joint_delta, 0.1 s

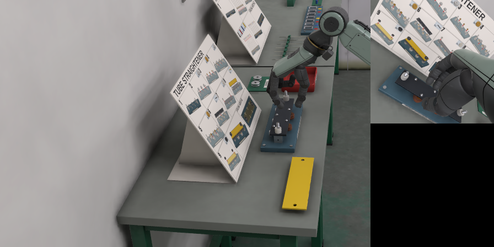R joints 3 -5 131 9 -90 -10, 497 26 960, 0 2 -100, 99 17 0, 29, tips 20 32 149, 31 80 150, 8 80 150, -13 48 79. Torso joints 713. Base. Camera 36 1573 1749, 41 -79 -46, -91 -41 -11

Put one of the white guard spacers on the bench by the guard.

R580536469541485436500t500500500i500500500m500500500r500500499 B500500500
